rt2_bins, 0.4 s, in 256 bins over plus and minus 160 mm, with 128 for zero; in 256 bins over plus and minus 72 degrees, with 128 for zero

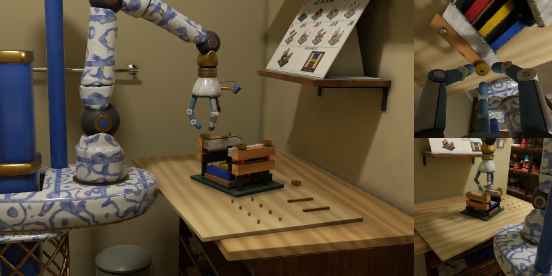R 386 52 190, 1 0 -100, -78 -63 -1, 36, tips 0 -26 146, 25 12 146, -20 12 145. Base. Camera -6 -1385 445, 26 95 -20, 97 -26 3

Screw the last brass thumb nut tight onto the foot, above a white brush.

0 162 87 149 130 113 181 173 128 126 129 129 130 129 126 129 129 128 128 128
